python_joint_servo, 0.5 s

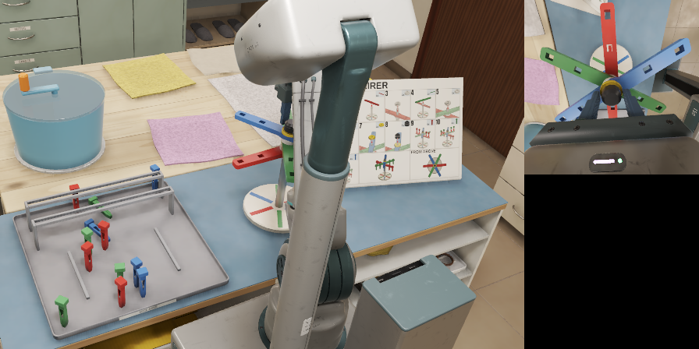R joints 14 28 -20 94 11 61 50, 516 -252 1094, -1 1 -100, -100 -4 1, 43. Torso joints 588. Base. Camera -498 534 1901, 65 -46 -60, -51 -85 10
arm.servo_j([0.252, 0.480, -0.346, 1.640, 0.188, 1.065, 0.874])
arm.gripper.move(0.043)
torso.move(0.588)
base.move(0.000, 0.000, 0.000)

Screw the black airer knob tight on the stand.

arm.servo_j([0.434, 0.463, -0.096, 1.637, 0.053, 1.058, -0.161])
